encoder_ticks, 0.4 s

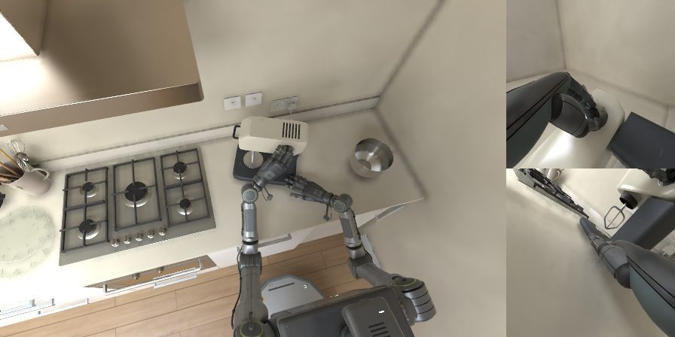R joints 14 9 113 39 -74 -27, 621 -155 -23, 27 23 -93, 71 61 36, 34, tips 66 123 89, 32 167 120, 5 183 120, -21 173 116, -47 145 104. L joints 37 -5 94 84 -42 -94, 744 -64 287, 76 -63 -12, 26 47 -85, 22, tips 18 -36 148, 25 -76 149, 4 -76 149, -15 -71 145, -33 -73 130. Torso joints 769. Camera 219 249 1303, 43 -13 -89, -25 -97 2
2210,2145,3330,2492,1203,1743,34,66,123,89,32,167,120,5,183,120,-21,173,116,-47,145,104,2466,1989,3114,3006,1566,974,22,18,-36,148,25,-76,149,4,-76,149,-15,-71,145,-33,-73,130,769

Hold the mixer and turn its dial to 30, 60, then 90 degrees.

2212,2145,3328,2489,1196,1744,32,67,123,89,32,170,115,5,179,124,-21,170,119,-48,147,101,2492,2013,3122,2945,1499,982,7,20,-60,140,24,-62,145,5,-67,146,-15,-71,145,-33,-72,130,769
